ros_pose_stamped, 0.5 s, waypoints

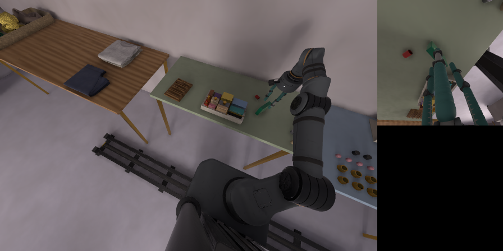R 671 -60 113, 0 0 -100, -43 -90 0, 56. Base. Camera -2 196 753, 42 20 -89, 43 -90 0
pose: {position: {x: 0.6714, y: -0.0604, z: 0.1134}, orientation: {x: 0.976, y: -0.218, z: -0.002, w: 0.001}}
gripper: {position: 0.0559}
base: {forward: 0.0000, left: 0.0000, turn_left: 0.000}

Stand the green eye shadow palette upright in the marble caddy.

pose: {position: {x: 0.6707, y: -0.0588, z: 0.0729}, orientation: {x: 0.965, y: -0.263, z: -0.001, w: -0.001}}
